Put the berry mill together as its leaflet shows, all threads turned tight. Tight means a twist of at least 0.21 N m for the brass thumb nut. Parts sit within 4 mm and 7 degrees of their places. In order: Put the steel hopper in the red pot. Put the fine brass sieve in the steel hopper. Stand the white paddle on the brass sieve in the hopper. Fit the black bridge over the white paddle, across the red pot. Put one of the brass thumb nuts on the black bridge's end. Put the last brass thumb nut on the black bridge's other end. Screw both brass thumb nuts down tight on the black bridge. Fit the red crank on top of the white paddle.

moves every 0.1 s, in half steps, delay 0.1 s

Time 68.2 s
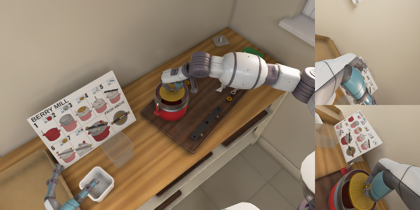C554 R509734446505598521404499527000t521544652i524570655m509556578e644692413 L427695326537492592592488462119t521513652i530370654m506370654e509770220

hold
R501520503499500504500
R501542503500500506500
R501558503500500506500
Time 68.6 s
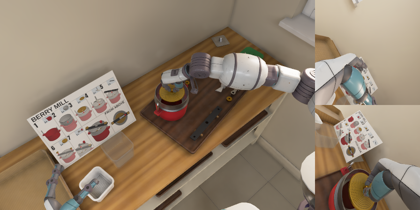C554 R509737446503598521404497527000t521544652i524570655m509556578e645693412 L427695325537492592592488462119t521513652i530370654m506370654e509770220

R499556502
R499554502499500502500
R498550499
R501538498
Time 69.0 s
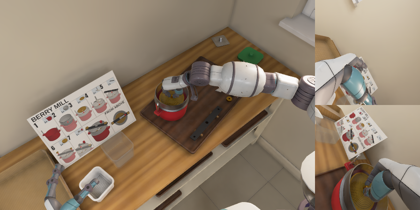C554 R509751447501598520404495527000t521544652i524570655m509556578e646702410 L427695326537492592592488462119t521513652i530370654m506370654e509770220

R501526498
R500516500
R500512500e500500500
R500512500e500498500
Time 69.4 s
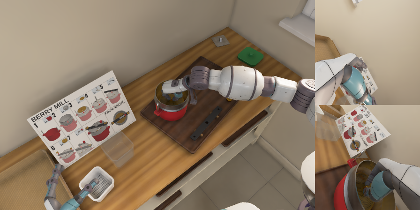C554 R509755447501598521404495527000t521544652i524570655m509556578e646704409 L427695326537492592592488462119t521513652i530370654m506370654e509770220

R500508500
hold
hold
hold
Rt501506499i501494498
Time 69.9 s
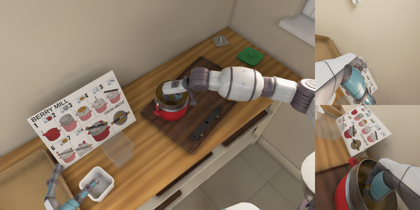C554 R509756447501598521404495527002t521542653i524571655m509556578e646704409 L427695326537492592592488462119t521513652i530370654m506370654e509770220

R500498500t499500500i500499500
Rt500499500i500501500
R500498500
R500496500t500500499i500501500
R500492500t501499500i500501500
R500476500t500495500i499505500m500500501
R500454500t501492500i499509499m500501504
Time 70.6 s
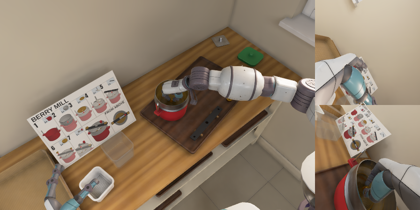C554 R509755447501598521404495527004t521541652i524573655m509556578e646704409 L427695326537492592592488462119t521513652i530370654m506370654e509770220

R501426503t500494501i499508500m500499506
R509410505m500498509
R529410514503498499500m500499505e527450515
R553424525504498499500t500501500e547454511
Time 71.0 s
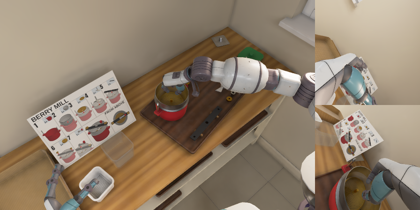C554 R510738447500598521404495527014t521534653i523581655m509555587e647698411 L427695326537492592592488462119t521513652i530370654m506370654e509770220

R576446537504498499500m500500503e566468502
R590466541504498499500m500500503e576478493
R595482543506498500500e581484488
R595492543506498500500m500500503
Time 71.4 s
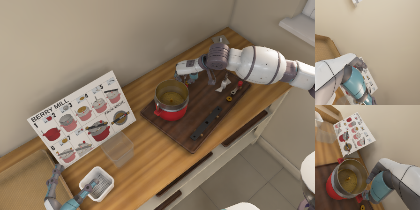C554 R527728455500597526403494525013t521535653i523581655m509555590e660690411 L427695326537492592592488462119t521513652i530370654m506370654e509770220

R593506543505496497500
R593510545503496497500
R592520546503498497500
R591528544501498496500e562496478
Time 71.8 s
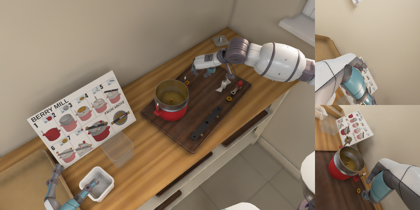C554 R550729466501595530403494522013t521535653i523581655m509555592e681689406 L427695326537492592592488462119t521513652i530370654m506370654e509770220

R590532541501498496500e555494478
R589528543501498496500e552496477
R590532541500496494500e547500477
R588532541e542500480
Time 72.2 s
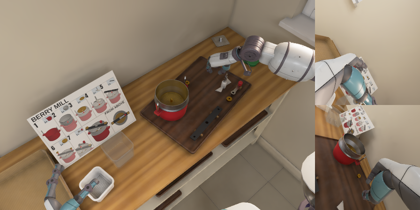C554 R570736476504595531402497520013t521535653i523581655m509555592e692688401 L427695326537492592592488462119t521513652i530370654m506370654e509770220

R574526536501498496500
R558520529
R536518518
R518518508
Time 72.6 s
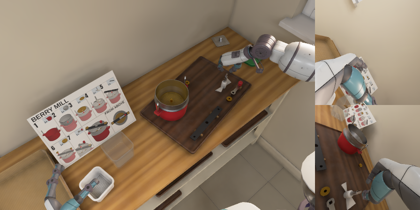C554 R583741482505595531402499519013t521535653i523581655m509555592e698689398 L428695326537492592592488462119t521513652i530370654m506370654e509770220

R506516502501500498500
R502514501
R500508500
hold
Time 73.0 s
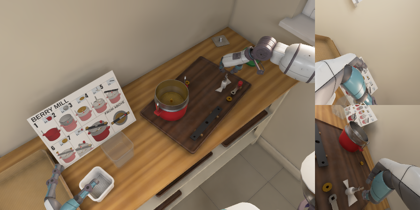C554 R584744482505595531402499519013t521535653i523581655m509555592e698690397 L427695326537492592592488462119t521513652i530370654m506370654e509770220

hold
hold
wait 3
R500518500
R498536499
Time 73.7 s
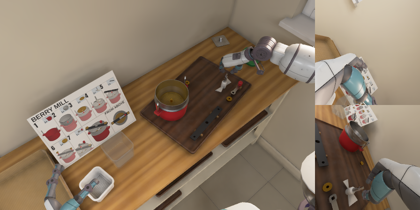C554 R584745482505595531402499519013t521535653i523581655m509555592e698690397 L427695326537492592592488462119t521513652i530370654m506370654e509770220

R498544499
R500536500
R500528500
R500518500
